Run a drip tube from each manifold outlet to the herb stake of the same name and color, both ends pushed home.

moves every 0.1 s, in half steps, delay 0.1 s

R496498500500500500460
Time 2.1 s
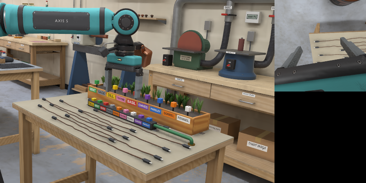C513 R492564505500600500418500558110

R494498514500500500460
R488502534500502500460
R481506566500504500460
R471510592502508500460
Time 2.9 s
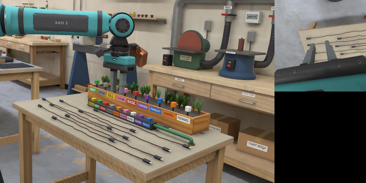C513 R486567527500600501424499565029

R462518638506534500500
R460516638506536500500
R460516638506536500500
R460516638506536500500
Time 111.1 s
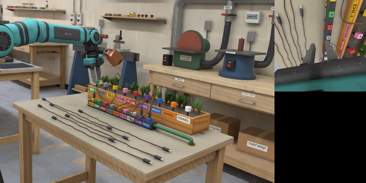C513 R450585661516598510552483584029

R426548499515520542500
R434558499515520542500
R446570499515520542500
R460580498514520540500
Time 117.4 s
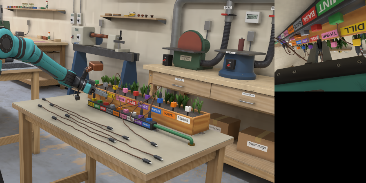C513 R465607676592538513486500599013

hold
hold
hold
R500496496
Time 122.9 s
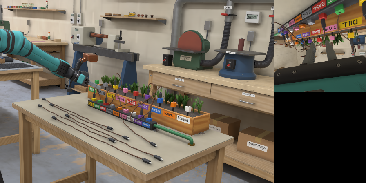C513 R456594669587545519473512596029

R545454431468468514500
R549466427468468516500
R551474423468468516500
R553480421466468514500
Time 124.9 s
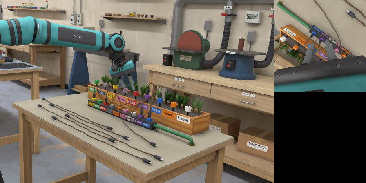C513 R498584608537593508407537499029

R551498421466470514500
R551498421466470514500
R551498423464470514500
R551498423464468514500
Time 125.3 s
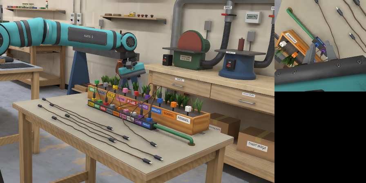C513 R507584595529596495407527476029

R551496421464468514500
R553500417466468514500
R555504415468470514500
R549528423472476512500
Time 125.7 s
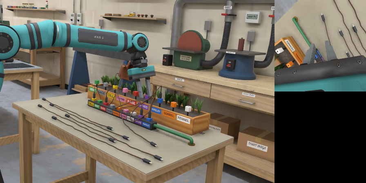C513 R516584582523595481412512455029

R539550438478482508500
R524566462
R510564482
R500542494
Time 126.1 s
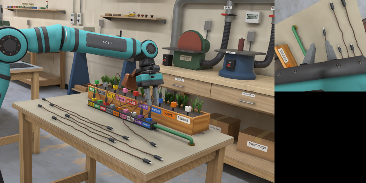C513 R523591571520594471418500443029

hold
hold
hold
hold
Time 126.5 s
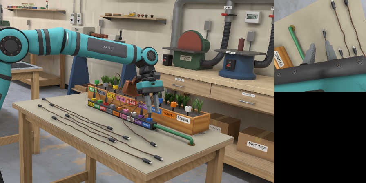C513 R524597571520593470418500443029

hold
hold
R496496502
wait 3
R498500498
R498512488
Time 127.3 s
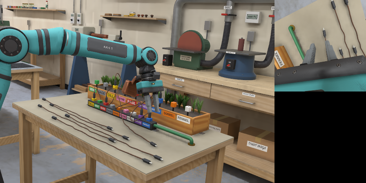C513 R524597571520593470418500443029

R500530478
R500548466500502500500
R502564462
R502582462
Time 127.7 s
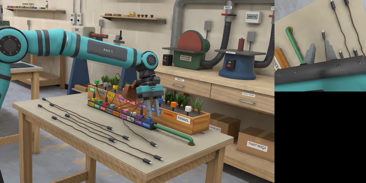C513 R524602567520593470417500444029

R502592464500502500500
R500594472
R498588482
R498574490
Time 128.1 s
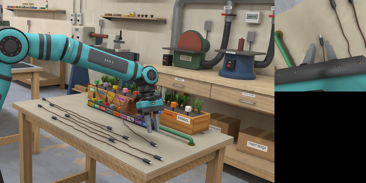C513 R525618562519593470417500445029

R498560496
R498544498
R496530500
R498516500
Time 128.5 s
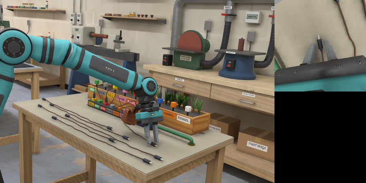C513 R525628561519593470417500445029

hold
hold
R498500498500500500472
hold
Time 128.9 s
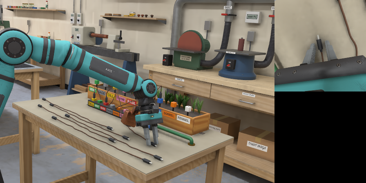C513 R524629561520593470417500445027

hold
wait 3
R496478500
R496454500500500500500
R496418506504502500500
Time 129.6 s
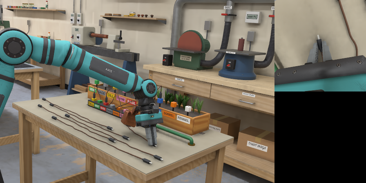C513 R525629561519593470417500445013

R494394512510504500500
R494378520520510502500
R492372528532514504500
R490372538540518506500
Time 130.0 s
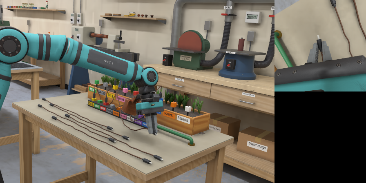C513 R524615563519595474416502446013

R487378548544520505500
R483392566544520505500
R479404582544520505500
R477422598546520505500
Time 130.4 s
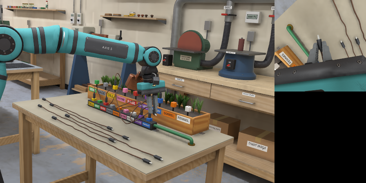C513 R522595570514599495410510458013

R475436608546520505500
R471450616546520505500
R471458620546518505500
R469468622548518505500
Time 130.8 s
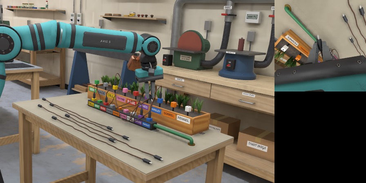C513 R519583587511598519405516472013

R471474622548520507500
R470478624548520507500
R470480624546520507500
R470482624546520505500
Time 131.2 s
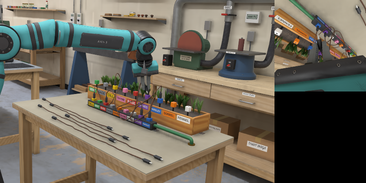C513 R515579607511590542402518487013

R470482624546520505500
R472484624546522505500
R470486624546520505500
R470488624546520505500
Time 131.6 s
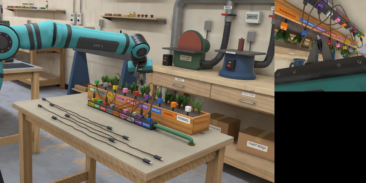C513 R510576628514577563401516503013

R470492624548520505500
R470496626548522505500
R472506624546522505500
R473530618542520505500
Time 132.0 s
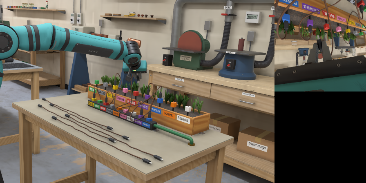C513 R506574649520559579402509518013

R481554606538518504500
R493570596528512504500
R505568584516508502500
R513554570
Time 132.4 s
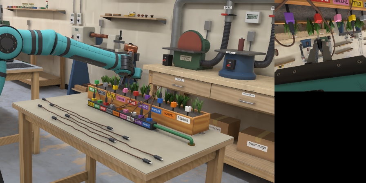C513 R503581667527541587404501529013

R513538554
R508518532
hold
R498498504502500500500
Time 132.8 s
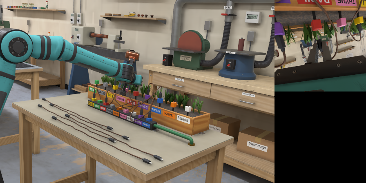C513 R505589678528539588405500530013

hold
hold
hold
R496504498500500498500
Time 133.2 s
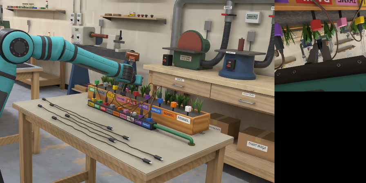C513 R505589678528538588405499531013

R496510498
R496516500
R498516500
R498518500
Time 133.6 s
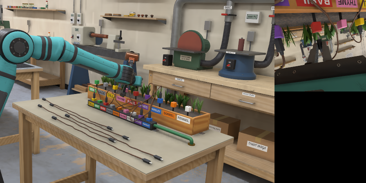C513 R505590678528538588405500531013

R498518498
R498520498
R498522500
R498524500
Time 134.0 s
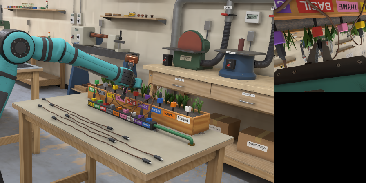C513 R505593678529537588405500531013

R498526500
R498526500
hold
R498510500
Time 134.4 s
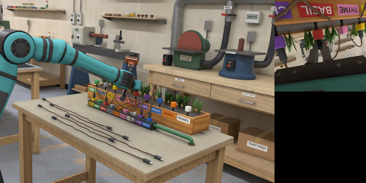C513 R505595678529536589405500531013

R498502500
R498498500
R498496500
hold
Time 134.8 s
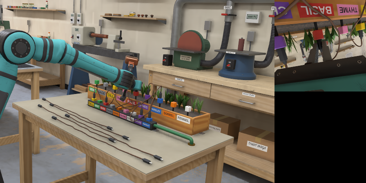C513 R505595678528536589405500531013

hold
hold
R496496500498500500511
hold
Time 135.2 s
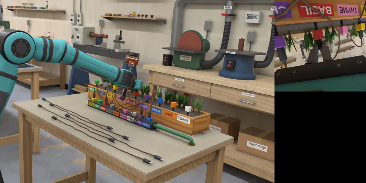C513 R505595678528537588405500530013

hold
R498496498
R496492488
R490484470
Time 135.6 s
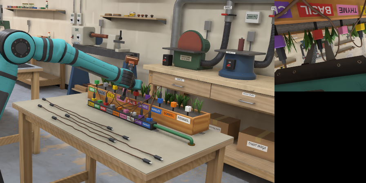C513 R505595678528538588405500530024

R481468448498498500500
R473450428490494498500
R473434426480488494500
R475424436470484492500
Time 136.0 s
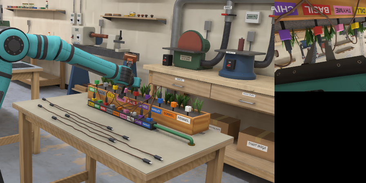C513 R502590670527540588404501529024

R477422450464480490505
R479428456460478490500
R477440448458478491500
R471462436456478491500
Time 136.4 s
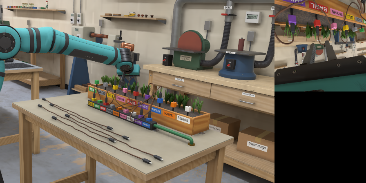C513 R498578661520556581402511516029

R467484428458478491500
R463500424458478491500
R463510422458478491500
R461512422458478491500
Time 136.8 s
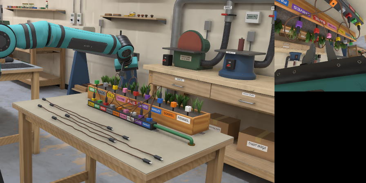C513 R493575650514573567402519500029

R461514424458478491500
R461516424458478491500
R461516424458478491500
R463516424458478491500
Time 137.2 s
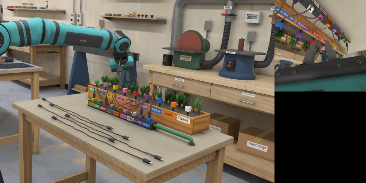C513 R487578637511586549404523483029

R463518426458478491500
R463522426456476491500
R463526428456476491500
R463530430458476491500
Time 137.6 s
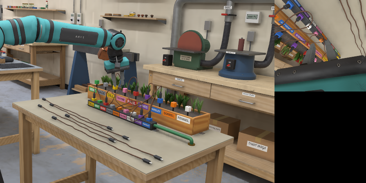C513 R482582625512595529409522465029

R465538434458478491500
R467544436458478491500
R471552442458478491500
R475560452458478491500
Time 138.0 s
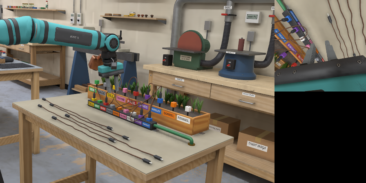C513 R476588614515599507416516449029

R480568462458478491500
R484576472458478491500
R488586478460480490500
R490596482466482492500
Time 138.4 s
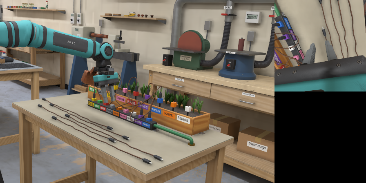C513 R473600608521597486424507436029

R492598486476488494500
R494588490
R496564494
R496534496
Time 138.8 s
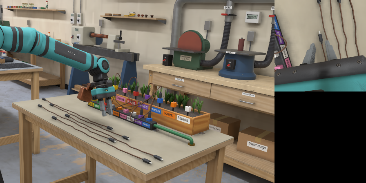C513 R472616606525593474428500430029

R498512498
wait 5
R500498498
hold
hold
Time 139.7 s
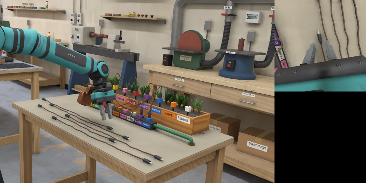C513 R472619606525593475428500430029

hold
R506512492500500500492
R514528484
R518544482
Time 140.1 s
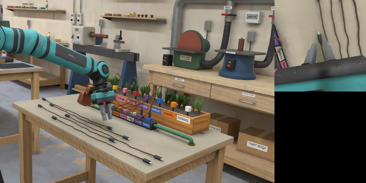C513 R473620605525593475428500430021

R514548484
R506542490
R502530494
R500516498
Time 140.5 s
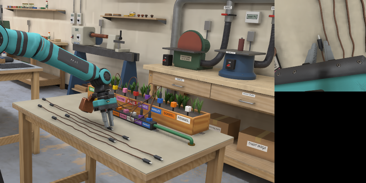C513 R475628603525593474428500430021

hold
hold
R498498498500500500479
hold
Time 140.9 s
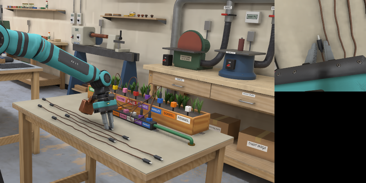C513 R475629603525593474428500430021

hold
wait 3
R498478500
R500454502
R500426504510504504500
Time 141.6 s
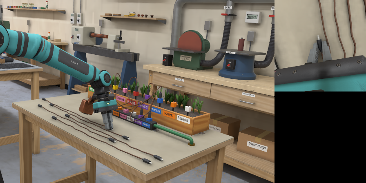C513 R475629603525593474428500430013

R502410508520510506500
R504410510530516510500
R504418512538518512500
R506426512542520513500
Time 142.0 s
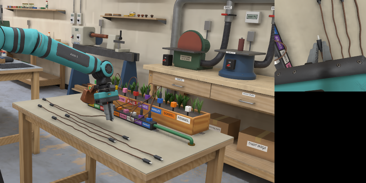C513 R476616604521596482425504434013

R506428514544520513500
R508430516544522513500
R508430518544522511500
R508432520544522511500
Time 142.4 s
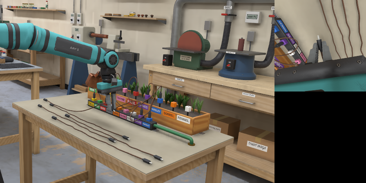C513 R477605606513599503417512445013

R508432522544520513500
R510434528544520513500
R514438532544520513500
R518446540544522513500
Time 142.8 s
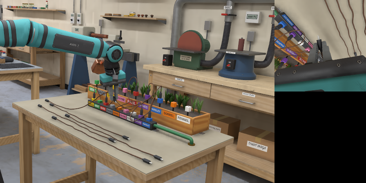C513 R479594610507596527410518460013

R521454546544522513500
R525468554544522511500
R525482558544520511500
R527496560544520511500
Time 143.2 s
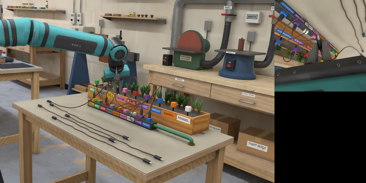C513 R482586617504587549405518476013

R527508560544522513500
R525520558544522513500
R523530554544522513500
R519540544546522511500
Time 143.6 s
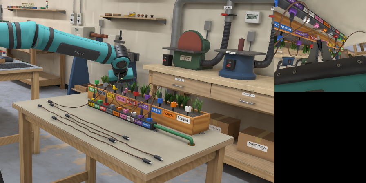C513 R487587627506573569401515492013

R514550536544522511500
R512556530544522511500
R510562532542520513500
R511562546536518512500
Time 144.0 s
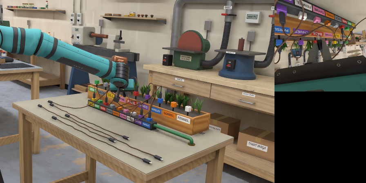C513 R490595634510553584401508507012

R513558558526514508500
R511544562516508504500
R507530554
R502514534
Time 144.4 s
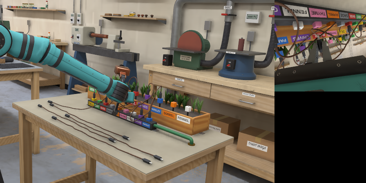C513 R493605643515539591401500516012

R500504516
hold
hold
hold
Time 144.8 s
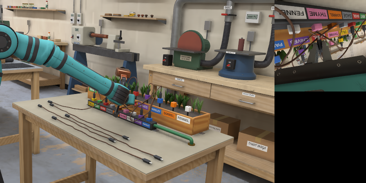C513 R493607647516538591401500517013

hold
hold
R496498500
hold
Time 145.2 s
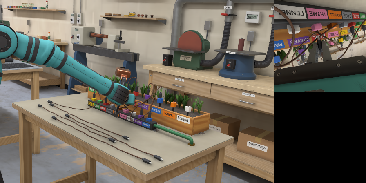C513 R493607647515538591401500517013

hold
R494498496
R492498490
R492504490
R496510494
